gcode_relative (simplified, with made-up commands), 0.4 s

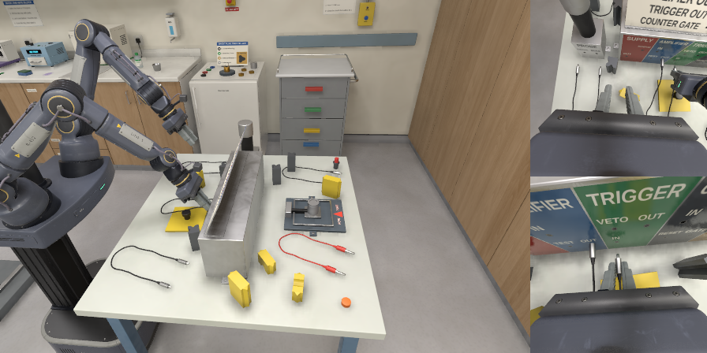R 620 -21 877, 54 -1 -84, -1 -100 0, 10. L 529 191 1026, 54 -1 -84, -1 -100 0, 25. Base. Camera 930 -842 1574, -10 82 -57, 100 9 -4

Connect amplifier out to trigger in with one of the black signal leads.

T1 G91 G1 X2.8 Y-0.4 Z-1.1 A0.0 B0.0 C0.0 S0.3
